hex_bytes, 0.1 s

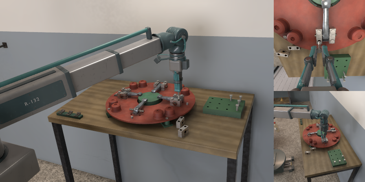R 132 524 1175, 0 100 0, 45 1 89, 12. Camera 1468, -4 41 91, 100 9 0

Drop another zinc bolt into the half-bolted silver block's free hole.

803801819800800800FFF
